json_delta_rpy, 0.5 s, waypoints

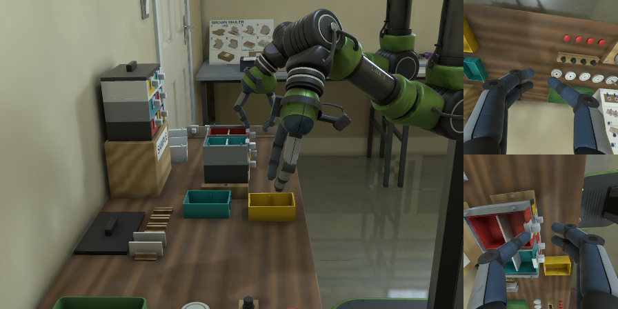R 456 -88 152, 7 -1 -100, -100 1 -7, 32, tips 0 -25 145, 12 25 147, -12 24 146. L 411 423 216, 25 0 -97, -2 100 -1, 21, tips 0 20 145, 12 -19 147, -12 -19 147. Base. Camera 440 1188 542, 6 -94 -35, -100 -6 -3

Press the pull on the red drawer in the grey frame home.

{"right": {"position": {"x": 1.2, "y": -0.1, "z": -21.0}, "rotation": {"roll": 0.1, "pitch": 0.2, "yaw": -0.1}, "thumb": {"thumb_x": 0.0, "thumb_y": -0.7, "thumb_z": 0.8}, "index": {"index_x": 0.0, "index_y": 0.7, "index_z": -0.3}, "middle": {"middle_x": 0.0, "middle_y": 0.2, "middle_z": -0.4}}, "left": {"position": {"x": 0.0, "y": 0.2, "z": 0.0}, "thumb": {"thumb_x": 0.0, "thumb_y": -0.2, "thumb_z": -0.6}, "index": {"index_x": 0.0, "index_y": 0.6, "index_z": -0.2}, "middle": {"middle_x": 0.0, "middle_y": -0.1, "middle_z": 0.0}}, "base": {"forward": 0.0, "left": -0.1, "turn_left": 0.0}}
